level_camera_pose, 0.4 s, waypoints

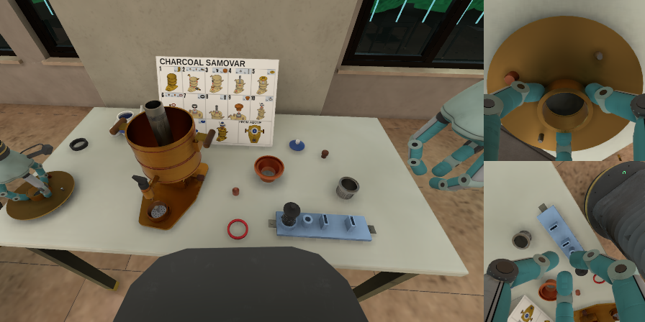R 302 263 215, 0 100 0, -92 0 -39, 15, tips 0 -16 146, 13 7 146, -13 8 146. L -605 536 370, 0 100 1, 94 0 -35, 49, tips 0 33 146, 28 -16 146, -28 -17 146. Base. Camera 571, 0 74 67, 100 0 0
R576566304500600500408500461015t500500500i500500500m500500500 L349634342500600501594500465049t500500500i500500500m500500500 B500500500

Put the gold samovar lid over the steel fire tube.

L352619343500600501600500491034t500474489i468518482m532521481
